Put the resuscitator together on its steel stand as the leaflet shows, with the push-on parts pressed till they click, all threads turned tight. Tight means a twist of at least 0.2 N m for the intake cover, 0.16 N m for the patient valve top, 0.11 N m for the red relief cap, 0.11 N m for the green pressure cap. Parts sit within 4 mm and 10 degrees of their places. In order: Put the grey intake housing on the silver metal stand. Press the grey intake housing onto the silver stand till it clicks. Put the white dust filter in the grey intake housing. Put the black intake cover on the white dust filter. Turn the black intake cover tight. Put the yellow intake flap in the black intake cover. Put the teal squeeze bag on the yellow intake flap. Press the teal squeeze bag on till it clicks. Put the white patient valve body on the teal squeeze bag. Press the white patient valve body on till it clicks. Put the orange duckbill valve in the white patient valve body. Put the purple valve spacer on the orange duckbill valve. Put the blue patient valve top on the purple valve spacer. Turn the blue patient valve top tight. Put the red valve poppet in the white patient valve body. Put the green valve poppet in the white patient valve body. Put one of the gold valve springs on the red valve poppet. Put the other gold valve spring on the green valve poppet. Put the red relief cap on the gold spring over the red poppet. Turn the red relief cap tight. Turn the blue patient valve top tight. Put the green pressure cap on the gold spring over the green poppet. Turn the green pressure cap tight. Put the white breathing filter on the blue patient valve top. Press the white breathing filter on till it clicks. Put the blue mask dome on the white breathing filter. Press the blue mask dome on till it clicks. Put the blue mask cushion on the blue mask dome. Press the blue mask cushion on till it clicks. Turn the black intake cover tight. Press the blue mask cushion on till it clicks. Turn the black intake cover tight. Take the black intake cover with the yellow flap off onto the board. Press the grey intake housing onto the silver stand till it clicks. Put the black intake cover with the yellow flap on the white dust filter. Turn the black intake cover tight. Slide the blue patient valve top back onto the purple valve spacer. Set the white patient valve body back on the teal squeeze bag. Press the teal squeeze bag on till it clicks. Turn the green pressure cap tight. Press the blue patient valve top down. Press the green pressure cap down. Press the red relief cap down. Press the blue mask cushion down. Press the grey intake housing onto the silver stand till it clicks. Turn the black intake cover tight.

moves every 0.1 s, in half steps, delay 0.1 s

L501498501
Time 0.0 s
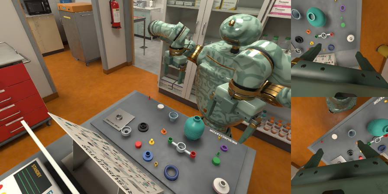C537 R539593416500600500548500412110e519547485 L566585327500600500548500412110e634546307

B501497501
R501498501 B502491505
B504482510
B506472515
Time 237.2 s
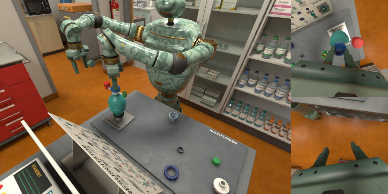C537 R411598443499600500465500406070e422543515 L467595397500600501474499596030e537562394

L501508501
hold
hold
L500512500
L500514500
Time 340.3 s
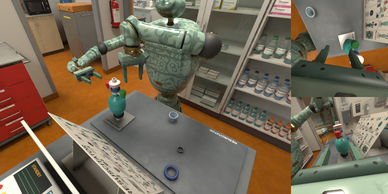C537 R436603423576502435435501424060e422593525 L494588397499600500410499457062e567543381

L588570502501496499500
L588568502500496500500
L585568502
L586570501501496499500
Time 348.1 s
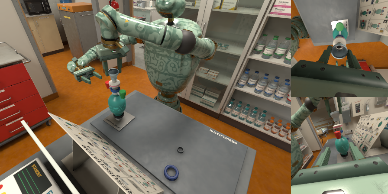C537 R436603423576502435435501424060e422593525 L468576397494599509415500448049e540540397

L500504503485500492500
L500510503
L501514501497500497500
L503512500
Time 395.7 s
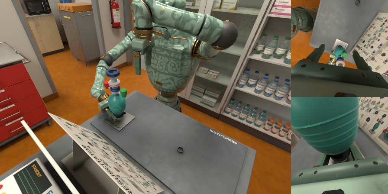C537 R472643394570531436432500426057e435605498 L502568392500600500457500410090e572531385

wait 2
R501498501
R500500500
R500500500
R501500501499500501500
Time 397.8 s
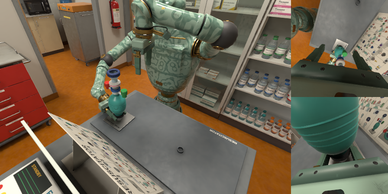C537 R472643394570532436433500426057e435605498 L502567392500600500457500410090e572531385

R501514501
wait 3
R501516501
hold
hold
R501518501
hold
hold
R501520501
hold
hold
R500520503503500503500
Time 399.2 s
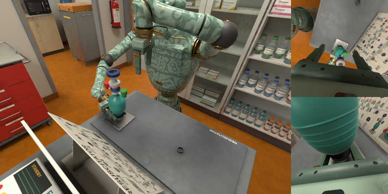C537 R472643393570531436432500426057e435605498 L502567392500600500457499410090e572531385

hold
hold
R500522503
hold
hold
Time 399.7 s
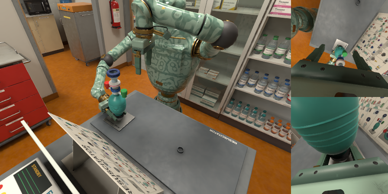C537 R472643394570531436432500426057e435605498 L502567392500600500457499410090e572531385

hold
R500522503
R500524503
R500524503504500504500
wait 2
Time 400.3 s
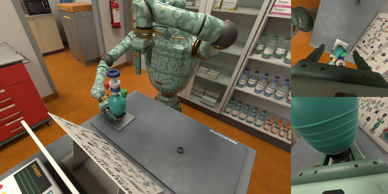C537 R472643394570532436432500426057e435605498 L502567392500600499457499410090e572531385

hold
R500526503
R500528503
hold
hold
R500526503
R500524503503500503500
R500520503
R500518503
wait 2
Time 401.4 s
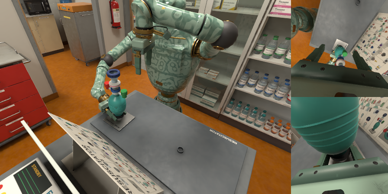C537 R472643394570532436432500426057e435605498 L502567392500600500457499410090e572531385

R501516501501500501500
R501514501
R501510501
R501508501
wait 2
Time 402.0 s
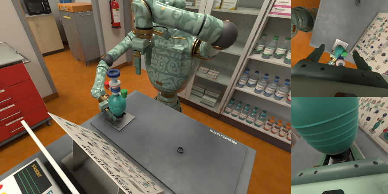C537 R472643394570531436432500426057e435605498 L502567392500600500457500410090e572531385

R501506501500500500500
R501504501
R501502501
R501500501
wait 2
R501500501500500500509
hold
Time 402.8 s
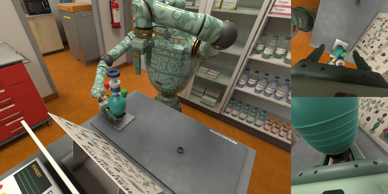C537 R472643394570532436432500426057e435605498 L502567392500600500457500410090e572531385

hold
R501500501500500500509
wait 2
R501500501500502500500
hold
R501498501500504500500
R500498500500504500500
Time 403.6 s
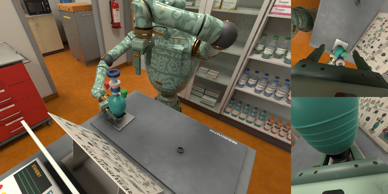C537 R472643394569532435431500427057e435605499 L502567392500600500457500410090e572531385

hold
hold
hold
R500498500500502500490 L489494503500504500485
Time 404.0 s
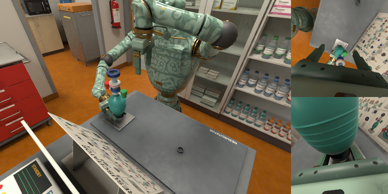C537 R472643394568532434430500428057e435606499 L502567392500600500457500410090e572531385

L473492506500510500500
L449494510500520500500
L432496512500528500500
R501500501500498500500 L422498513500532500500
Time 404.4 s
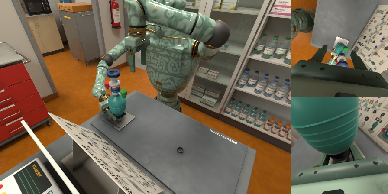C537 R472643393567532433430500429057e435606500 L492566393500600500445500416075e562531388

R501500501500496500500 L415498515499534501500
R501500501500494500500 L415498515499536501500
R501500501500494500500 L418500515499534501500
R501502501 L432514512500530500500
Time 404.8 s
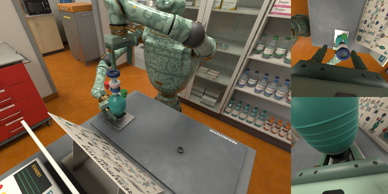C537 R472643394570532436432500426057e435605498 L475566396500600500426500432075e543534398

L450528509499526501500
L474532505499518501500
L491526503499510501500
L500514500
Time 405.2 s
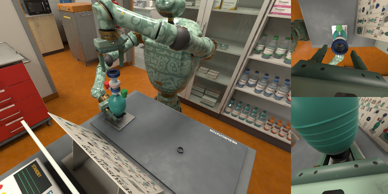C537 R472643394570532436433500426057e435605498 L468571398500600500418500443075e537539401

hold
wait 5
R501500501
R501496501
R501490501
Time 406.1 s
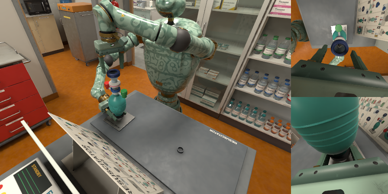C537 R472643394570532436433500426057e435605498 L468572397500600499418500443075e537540400

R501486501
R501486501
R501488501
hold
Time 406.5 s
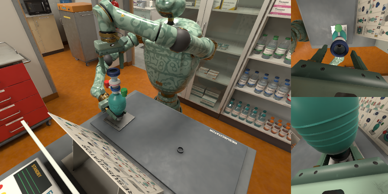C537 R472641394570532436433500426057e434604499 L468572397500600499418499443075e537540400

hold
R501500501
R501504501
R500506500
R500506500
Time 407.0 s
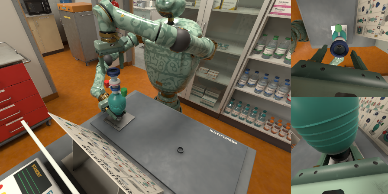C537 R472642394570532436433500426057e435605498 L468572397500600499418499443075e537540400

R501504501
R501502501
hold
hold
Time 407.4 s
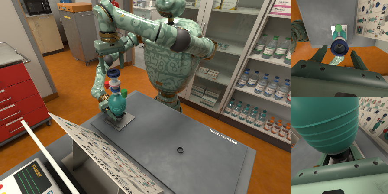C537 R472643394570532436433500426057e435605498 L468572398500600499418500443075e537540400

hold
hold
hold
R499498501
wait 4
R501498501
hold
hold
R503500500500500500510
R503500500500500500507
hold
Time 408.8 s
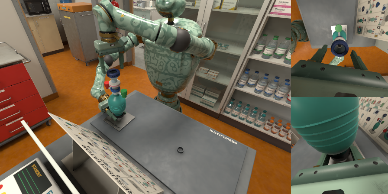C537 R472643394570532436433500426066e435605498 L468572398500600499418499443075e537540400

hold
hold
hold
L500498500500500500462
R500498500
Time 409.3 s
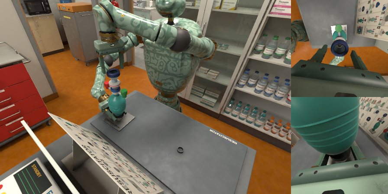C537 R472643394570532436433500426064e435605498 L468572397500600499418500443061e537540401

hold
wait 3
L501500501
L501504501
L501506501
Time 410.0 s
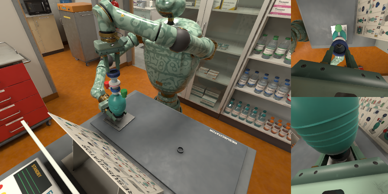C537 R472643393570532436433500426064e435605498 L468572397500600499418500443037e537540400

L501506501
L501504501
hold
hold
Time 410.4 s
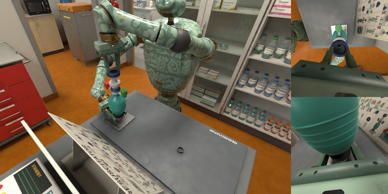C537 R472643394570532436433500426064e435605498 L468573398500600499418499443037e537540400

L500508500
L500510500
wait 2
L499512499501500499500
L500514497
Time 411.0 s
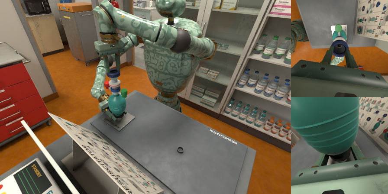C537 R472643394570532436433500426064e435605498 L468573398499600500418499443037e537540400

hold
L499514499
hold
hold
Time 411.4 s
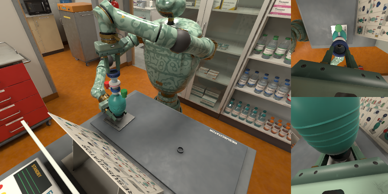C537 R472643394570532436433500426064e435605498 L468573397499600500418500443037e537541400

L500516500
L500518500
hold
L499518499
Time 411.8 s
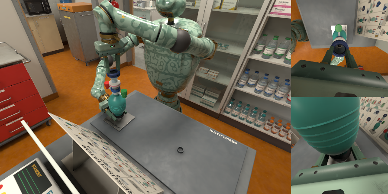C537 R472643394570532436433500426064e435605498 L468573398499600500418499443037e537541400

hold
hold
hold
L499520499
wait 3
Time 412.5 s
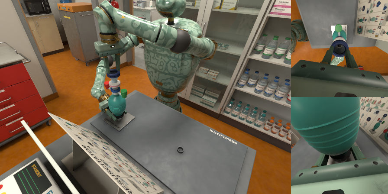C537 R472643394570532436433500426064e435605498 L468573398499600500418499443037e537541400

hold
L499516499
L499514499
L499512499
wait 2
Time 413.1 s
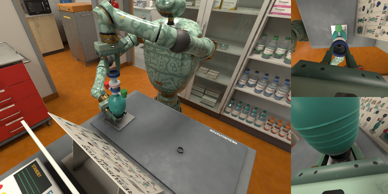C537 R472643394570532436433500426064e435605498 L468573397500600500418500443037e537541400

L500510500
L500508500
hold
hold
L500506500
L500504500
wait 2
L501502501
L501498501
L500494500
L500492500
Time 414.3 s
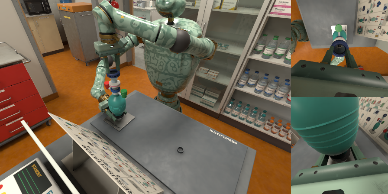C537 R472643393570532436433500426064e435605498 L468573397500600500418500443037e537540401

L501494501
hold
hold
R501500501500500500497
hold
